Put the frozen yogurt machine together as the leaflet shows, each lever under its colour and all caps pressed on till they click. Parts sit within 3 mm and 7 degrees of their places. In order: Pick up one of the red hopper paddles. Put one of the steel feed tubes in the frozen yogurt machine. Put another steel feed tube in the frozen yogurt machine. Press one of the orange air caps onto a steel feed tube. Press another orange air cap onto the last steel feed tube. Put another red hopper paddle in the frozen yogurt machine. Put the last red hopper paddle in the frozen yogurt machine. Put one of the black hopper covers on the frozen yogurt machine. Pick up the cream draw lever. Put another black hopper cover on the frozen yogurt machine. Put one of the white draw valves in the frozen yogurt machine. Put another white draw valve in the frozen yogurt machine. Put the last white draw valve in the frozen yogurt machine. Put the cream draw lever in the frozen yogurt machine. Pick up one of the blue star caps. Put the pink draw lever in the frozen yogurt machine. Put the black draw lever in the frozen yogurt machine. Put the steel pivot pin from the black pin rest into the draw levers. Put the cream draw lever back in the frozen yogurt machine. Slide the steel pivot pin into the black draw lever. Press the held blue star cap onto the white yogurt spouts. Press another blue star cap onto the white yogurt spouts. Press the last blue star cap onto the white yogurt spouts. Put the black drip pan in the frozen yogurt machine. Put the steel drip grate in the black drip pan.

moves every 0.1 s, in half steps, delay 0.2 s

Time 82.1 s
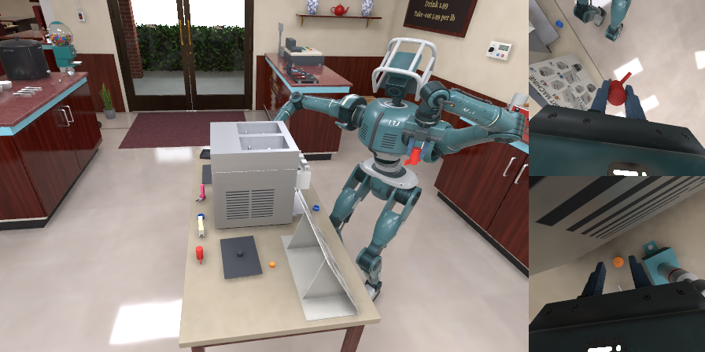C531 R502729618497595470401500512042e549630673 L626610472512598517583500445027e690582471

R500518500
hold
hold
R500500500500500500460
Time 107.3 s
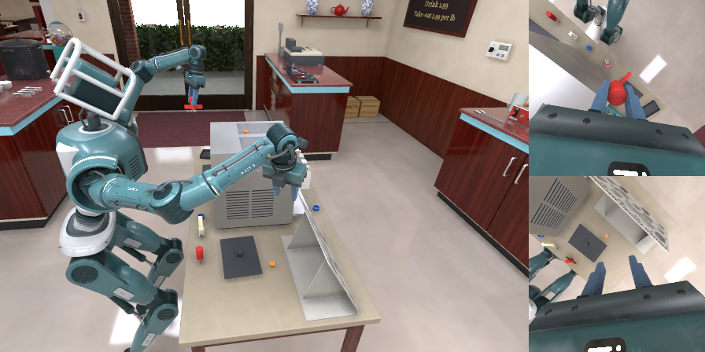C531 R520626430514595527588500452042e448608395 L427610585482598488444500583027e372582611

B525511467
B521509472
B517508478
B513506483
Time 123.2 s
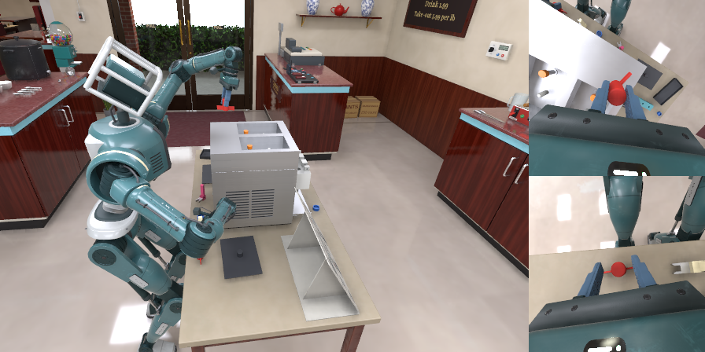C531 R438722473444582485474500597050e456652411 L457610584481598491457500590027e402582618

R500524500
R500514500
hold
hold
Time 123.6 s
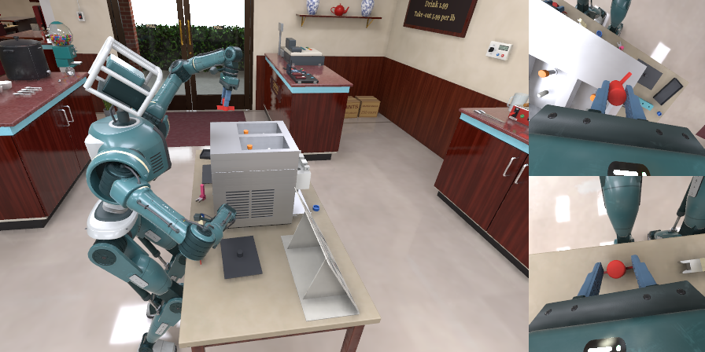C531 R438728473444582485474500597050e455655412 L457610584481598491457500590027e402582618

R500500500500500500460
R500500500500500500460
R500500500500500500460
R500500500500500500462
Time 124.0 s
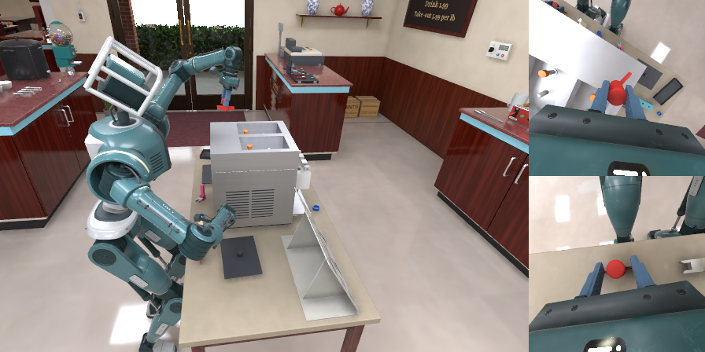C531 R438728473445582485474500597038e455655412 L457610584481598491457500590027e402582618

hold
hold
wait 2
R500484500
R502464501500504497500e507476492
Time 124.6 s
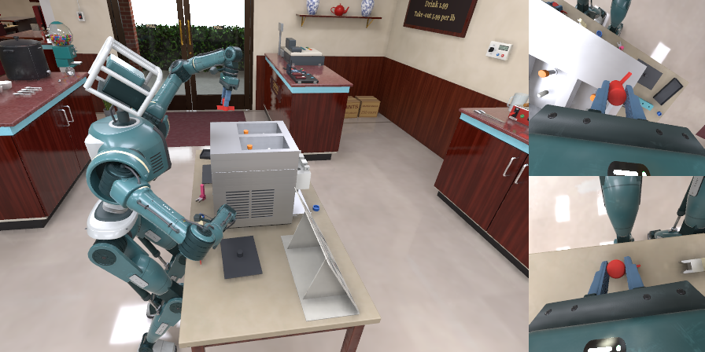C531 R438728473444582485474500597027e455655412 L457610584481598491457500590027e402582618

R508436507494514492500
R512412510486524485500
R518396516481534479500
R521390521480542477500
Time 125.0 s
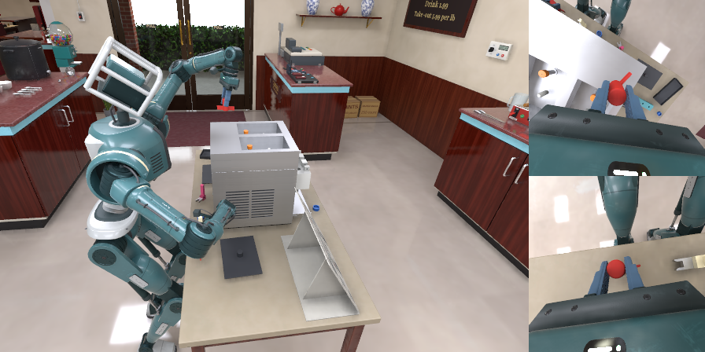C531 R439718474447584486482504598027e457648410 L457610584481598491457500590027e402582618

R524390524480548475500e517434504
R526394525480550475500e518432510
R527402526483552474500e515436516
R529408528485552474500e514436517
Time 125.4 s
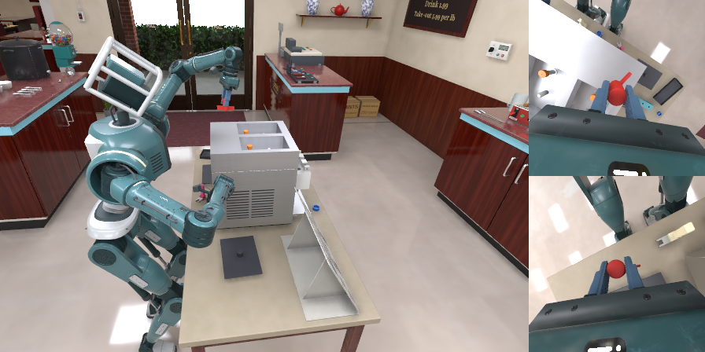C531 R444694479460591489516519597027e460634410 L457610584481598491457500591027e402582618

R530414529487554475500
R530418529490554475500
R532420530490554475500
R533422532493554475500
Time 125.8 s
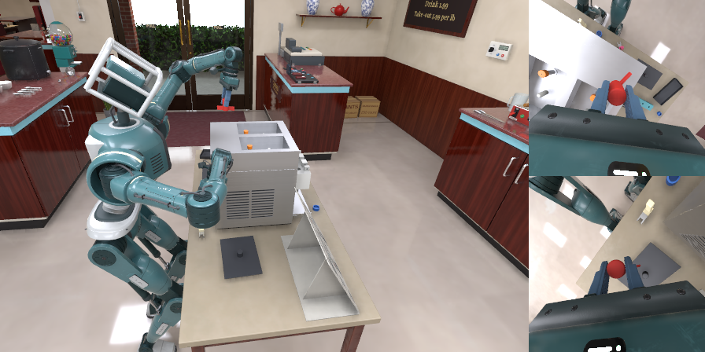C531 R450674485474596492557522579027e463620414 L457610584481598491457500590027e403582618

R534424534495556475500
R534428534500556476500e498440527
R537430534501556477500e495438527
R540430537501556477500
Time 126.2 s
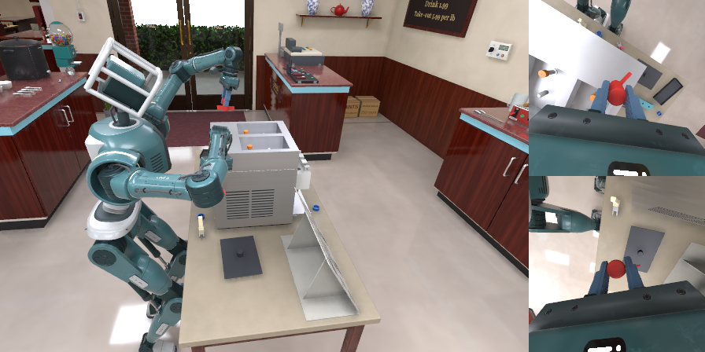C531 R457657492490599494587511548027e463607420 L457610584481598491458500591027e402582618

R540432540504556477500
R541432541507556477500
R544434541510556477500
R544436544511556478500
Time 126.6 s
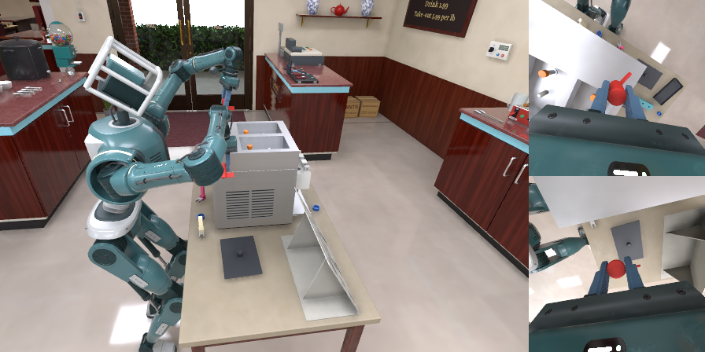C531 R466641500506600497600495507027e461595428 L457610585481598491457500590027e402582618

R547438546515554479500e483454538
R550440549517554478500
R552442553518554479500
R557446557520554480500
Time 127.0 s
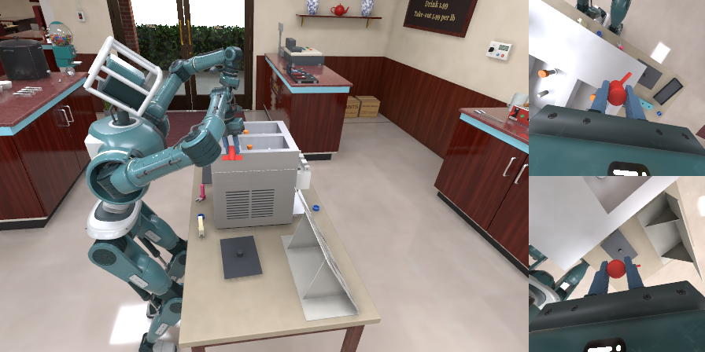C531 R476627510521598501591480465027e458586437 L457610584481598491457500590027e402582618

R563452562523552480500
R566462568525550480500
R571478574527550481500e488494575
R575496578528550482500e492504580
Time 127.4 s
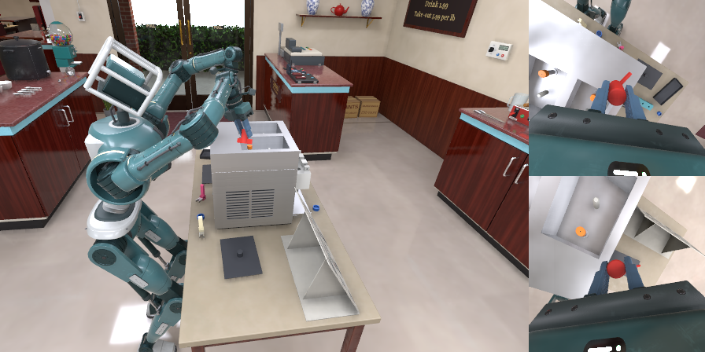C531 R487617522534594504570477432027e456582447 L457610584481598492457500591027e402582618

R573528574528546482500e499522571
R564558566528542482500e507534556
R549570548523532486500
R530568529519524490500
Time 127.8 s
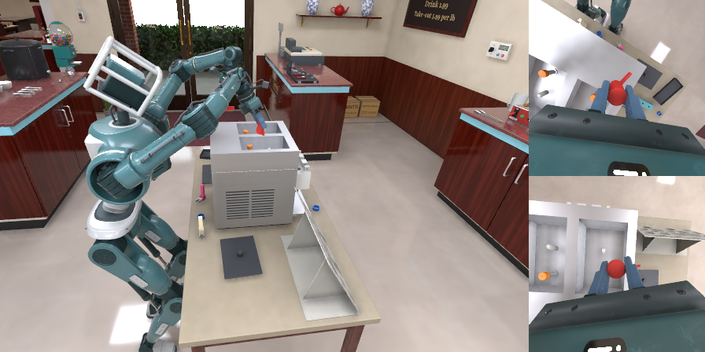C531 R504618540550587507533489406027e455585466 L457610585481598491457500590027e402582618

R515554516514516493500
R508538509508508497500
R503518505504504498500
R500506500
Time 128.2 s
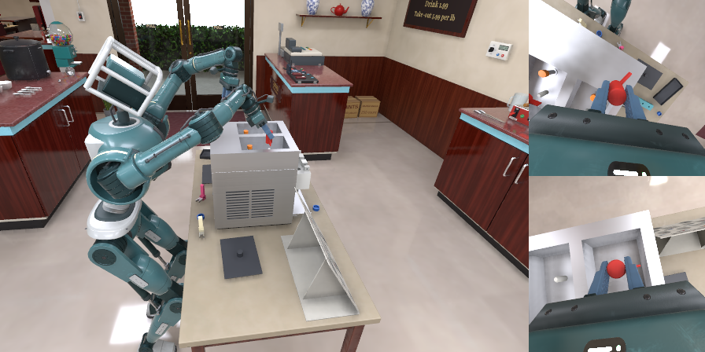C531 R510630546556582508516499401027e457590469 L457610584481598491457500590027e402582618

hold
hold
hold
hold
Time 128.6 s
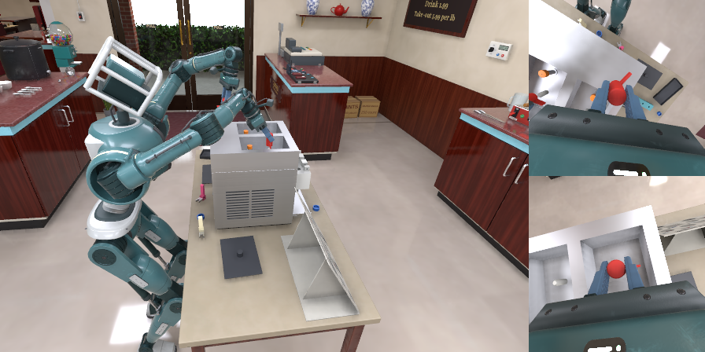C531 R510632546557582509515501401027e457591469 L457610584481598491457500590027e402582618

R499504502
R500508503
R499510504
R497510503502498501500
R499510502
R500510500
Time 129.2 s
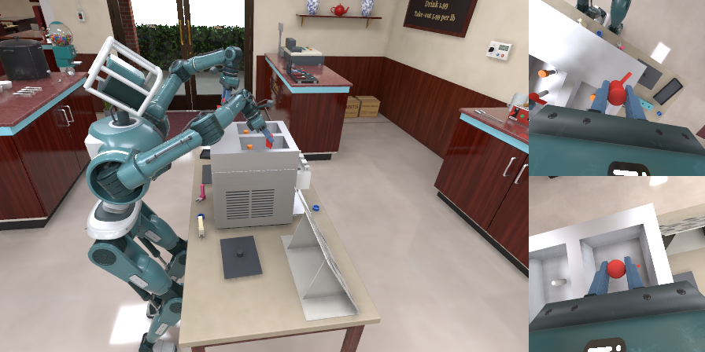C531 R510634547557582509515501401027e458592469 L457610584481598491457500590027e402582618

R500512500499500502500
R500512500
R499510502
R499510502
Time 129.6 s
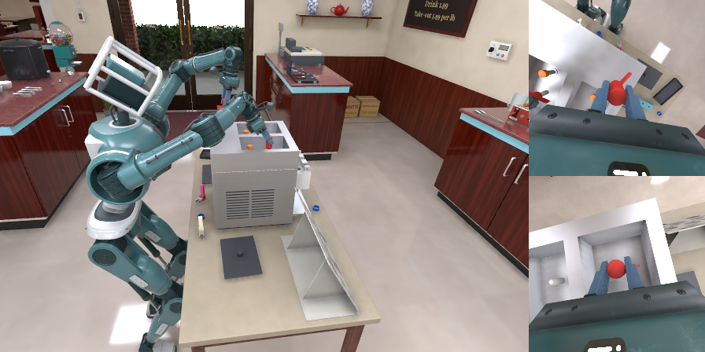C531 R510637547556582510516501401027e458593469 L457610584481598491457500590027e402582618

R500512500
R498514499
R497514500
R497510500
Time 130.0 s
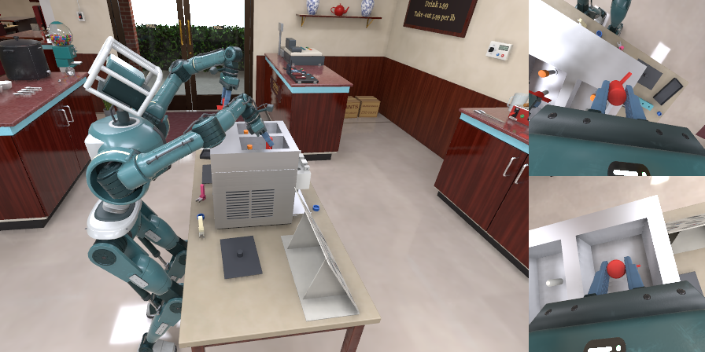C531 R510639547557582510516501401027e459594469 L457610584481598491457500590027e402582618

R497510500
R497512500
R498512499
R498512499
